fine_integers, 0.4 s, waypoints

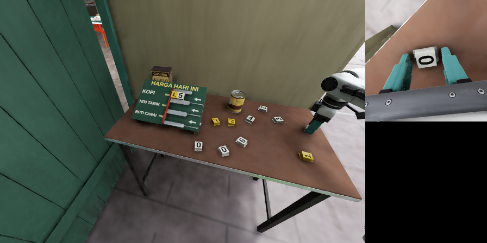R 361 -586 23, 0 0 -100, 9 100 0, 52. Base. Head -49 43. Camera 497 133 477, 48 -55 -68, -75 -66 0
36058,-58568,2329,-1407,-31352,20,5196,0,0,0,-8501,7504

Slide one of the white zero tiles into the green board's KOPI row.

36086,-58574,2040,-1406,-31357,34,2697,4,2,-3,-8482,7509
